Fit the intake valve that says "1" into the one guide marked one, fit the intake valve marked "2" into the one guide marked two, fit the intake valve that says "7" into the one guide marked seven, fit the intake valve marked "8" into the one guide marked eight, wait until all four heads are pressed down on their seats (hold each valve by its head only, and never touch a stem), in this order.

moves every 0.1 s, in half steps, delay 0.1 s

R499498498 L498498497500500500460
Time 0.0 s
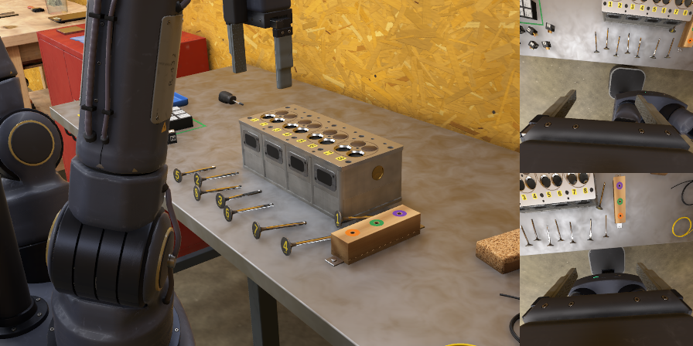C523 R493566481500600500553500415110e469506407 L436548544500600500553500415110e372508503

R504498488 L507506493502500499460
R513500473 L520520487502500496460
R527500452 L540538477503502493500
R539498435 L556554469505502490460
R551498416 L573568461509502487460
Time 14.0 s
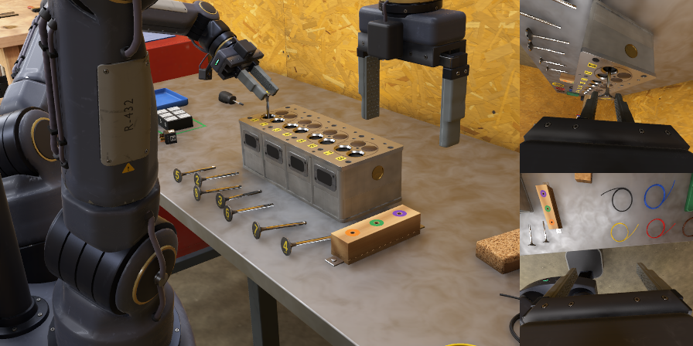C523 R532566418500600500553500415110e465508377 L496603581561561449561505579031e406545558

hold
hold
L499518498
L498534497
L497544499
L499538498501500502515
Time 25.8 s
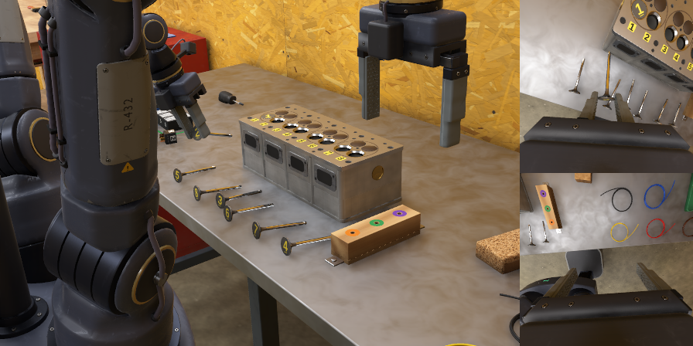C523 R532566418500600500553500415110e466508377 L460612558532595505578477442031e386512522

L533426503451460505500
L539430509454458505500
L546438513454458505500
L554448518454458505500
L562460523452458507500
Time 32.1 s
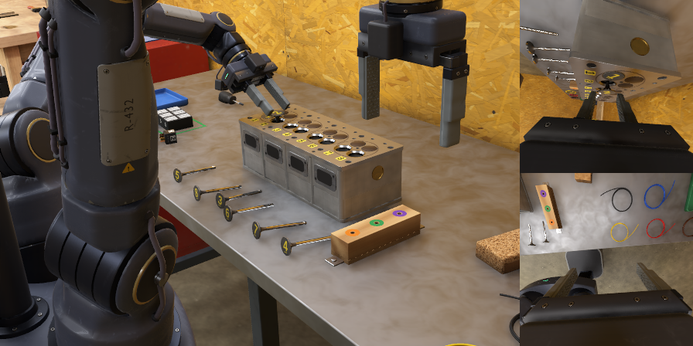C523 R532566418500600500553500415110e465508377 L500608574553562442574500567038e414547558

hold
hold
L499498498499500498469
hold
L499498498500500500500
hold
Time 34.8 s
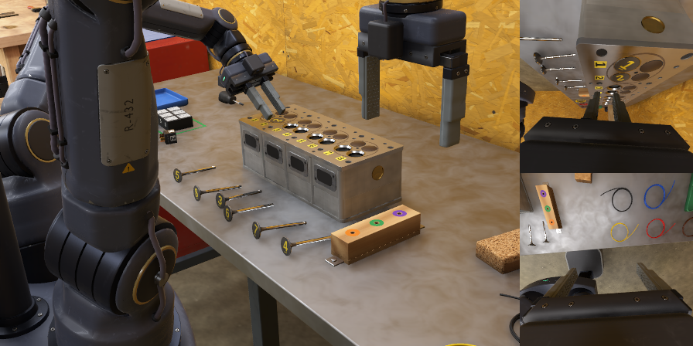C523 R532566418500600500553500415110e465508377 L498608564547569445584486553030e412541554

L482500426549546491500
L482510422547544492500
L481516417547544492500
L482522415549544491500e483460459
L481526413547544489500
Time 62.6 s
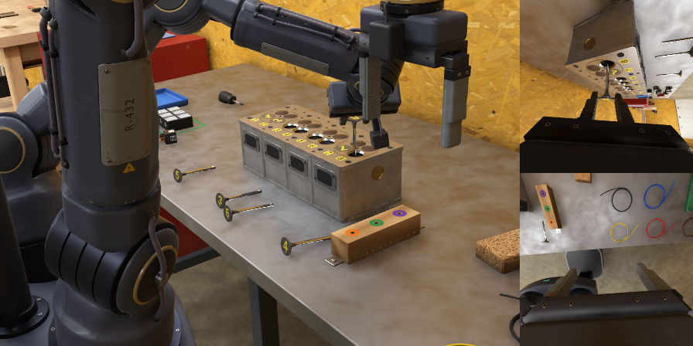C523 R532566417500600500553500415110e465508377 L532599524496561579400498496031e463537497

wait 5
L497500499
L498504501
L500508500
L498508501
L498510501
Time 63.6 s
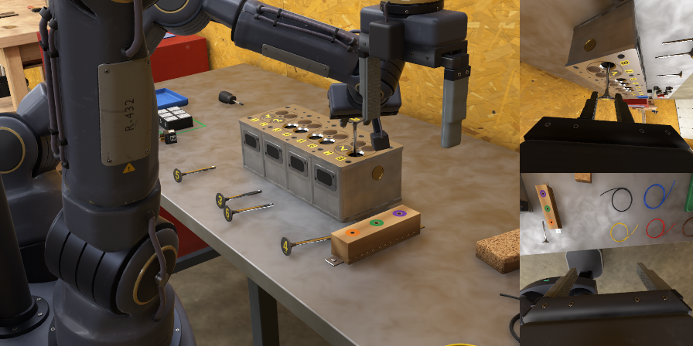C523 R532566417500600500553500415110e465508377 L533600523496561579400498496031e463538497

L496510500
L496510500
L496510500
L496512500
L496510500
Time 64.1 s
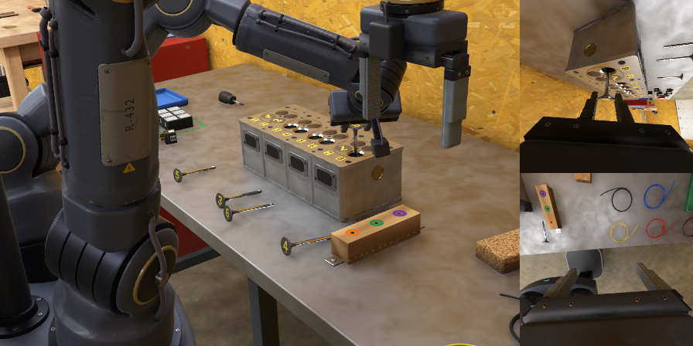C523 R532566417500600500553500415110e465508377 L533603523496561579400499496031e464539497

hold
hold
hold
L496514500
L496530500
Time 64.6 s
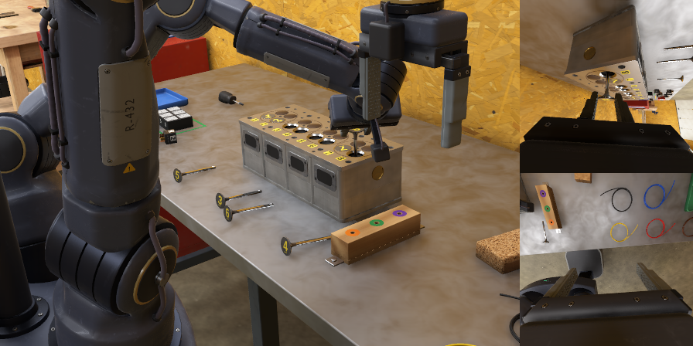C523 R532566417500600500553500415110e465508377 L533604523497561579400499496031e464539497

L497536502
L497530502501500502515
L497518502501500502507
hold
hold
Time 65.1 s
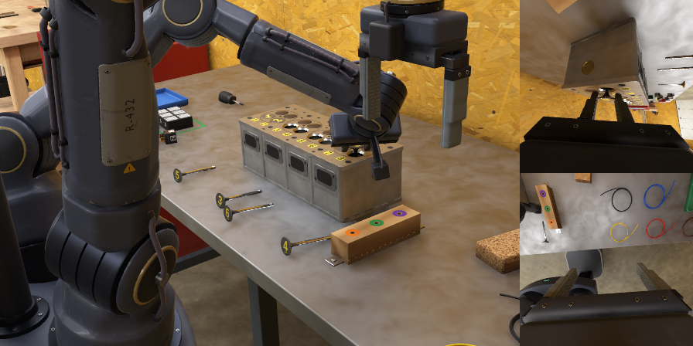C523 R532566417500600500553500415110e465508377 L533612523496561579400499497031e467542497

hold
L497498499
L497496499
L497486499
L497474499
L497472499
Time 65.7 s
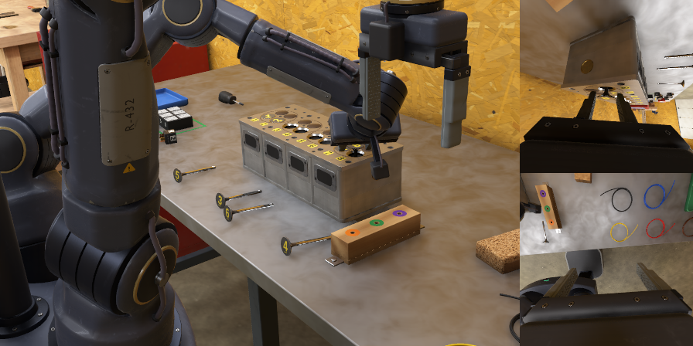C523 R532566417500600500553500415110e465508377 L532611524496561579400498496038e466542497

L498478501
L498488501
hold
hold
L496500500500500500469
hold
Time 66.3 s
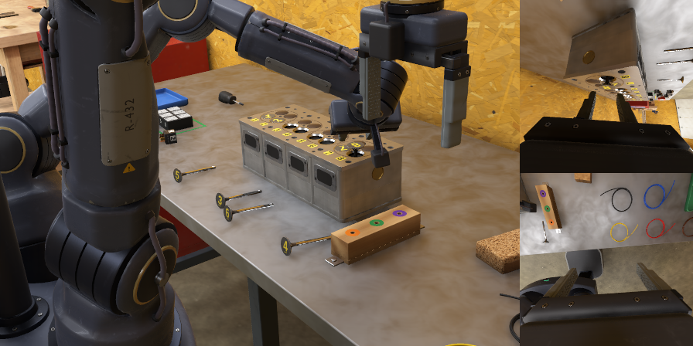C523 R532566417500600500553500415110e465508377 L533606523496561579400498496038e465540497

hold
hold
hold
hold
hold
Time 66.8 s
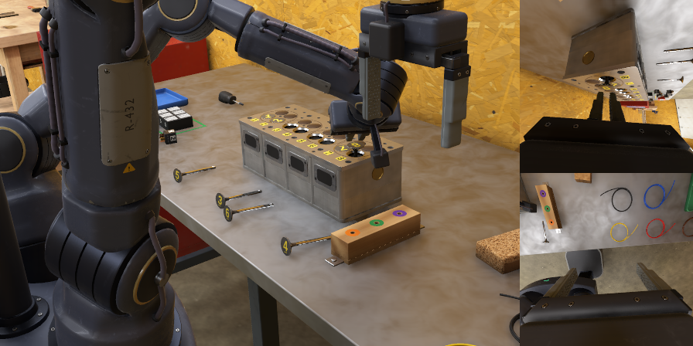C523 R532566417500600500553500415110e465508377 L532607523496561579400498496004e465540497

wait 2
L498510501
L498522501e507514507
L497528502
L496526500
L497522499
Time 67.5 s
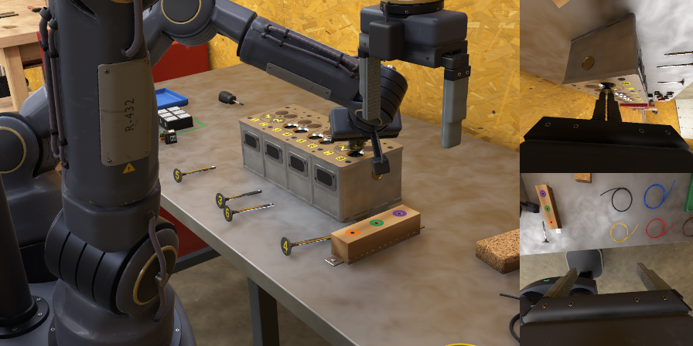C523 R532566417500600500553500415110e465508377 L533610524496561579400498496003e466542498

L497520499
hold
L497508502497500499500
hold
L497508499
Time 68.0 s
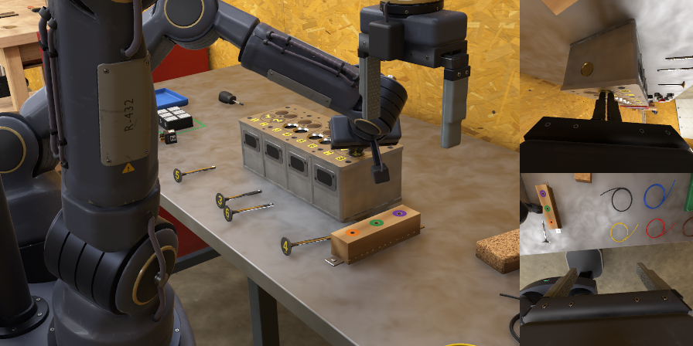C523 R532566417500600500553500415110e465508377 L533613524496560580400499496003e467543498

L497506499
L497494499
L498476497498500501540
L499446487500500500540
L498422471499500498540
L499414453500500500540
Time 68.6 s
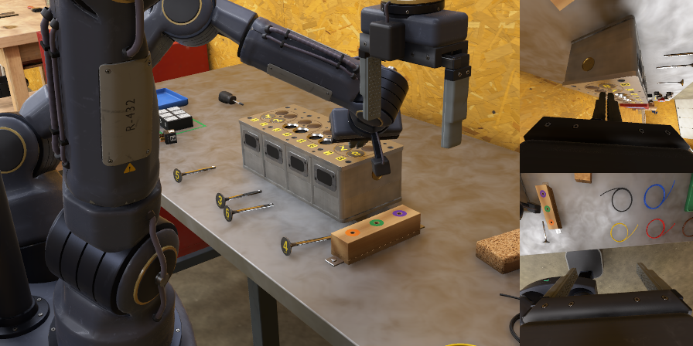C523 R533566417500600500553500415110e465508377 L533608522496561579400498496003e466541497

L500416441500500500540
L502432442500500500540
L500444451500500500540
L498466466500500500540
L498480478500500500540
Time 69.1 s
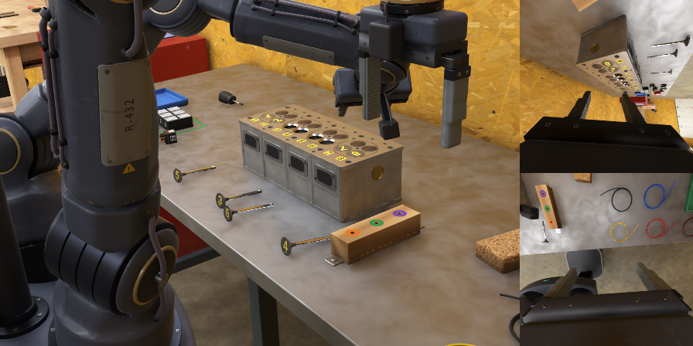C523 R532566417500600500553500415110e465508377 L533589509496561579400498496063e463536489

L497492492500500500532
hold
hold
hold
hold
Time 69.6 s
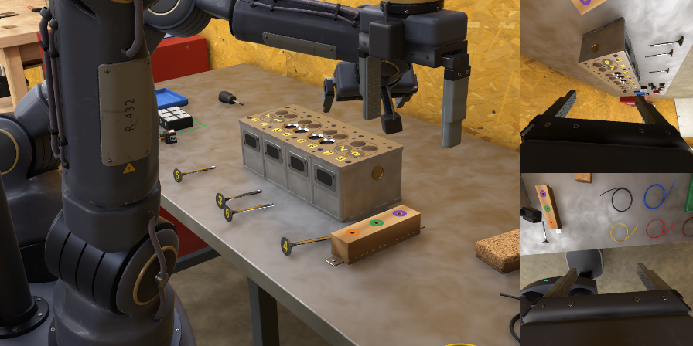C523 R532566417500600500553500415110e465508377 L533586506496561579400498497110e463536487

hold
hold
hold
hold
hold
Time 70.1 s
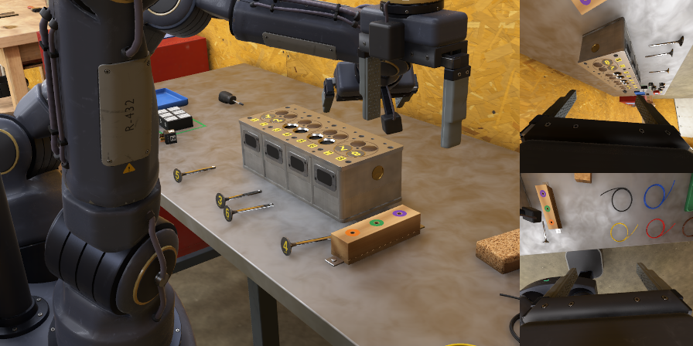C523 R532566417500600500553500415110e465508377 L533586506496561579400498497110e463536487

hold
hold
hold
hold
hold
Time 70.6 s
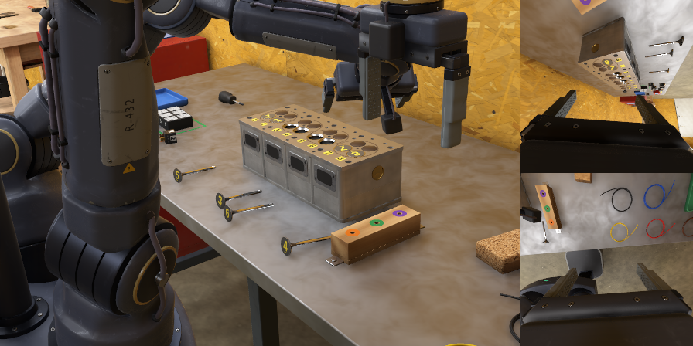C523 R532566417500600500553500415110e465508377 L533586506496561579400498497110e463536487

hold
hold
hold
hold
hold
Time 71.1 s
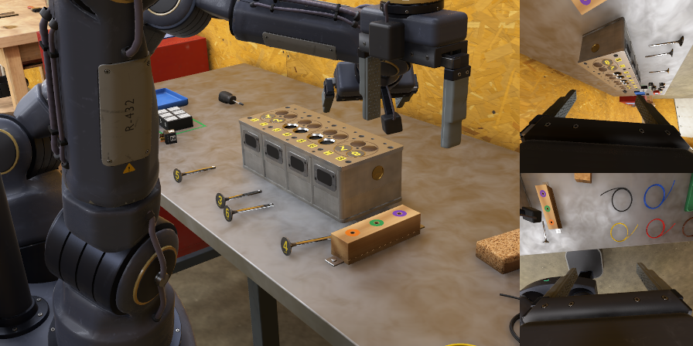C523 R532566417500600500553500415110e465508377 L533586506496561579400498497110e463536487

done
